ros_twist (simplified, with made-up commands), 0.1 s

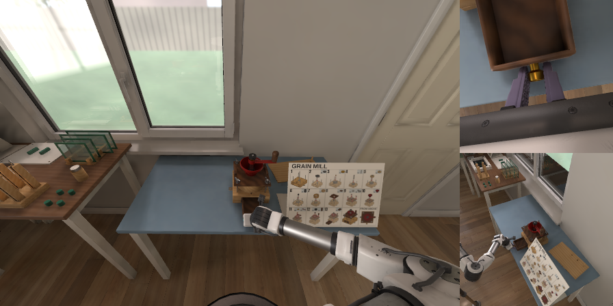R 670 -19 28, 46 8 -89, 18 -98 0, 21. Base. Camera 256 16 721, 79 15 -60, 18 -98 0

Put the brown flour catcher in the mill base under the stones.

twist: {linear: {x: 0.153, y: 0.031, z: -0.004}, angular: {x: 0.00, y: 0.01, z: -0.03}}
gripper: {position: 0.000}
cmd_vel: {linear: {x: 0.000, y: 0.000}, angular: {z: 0.00}}
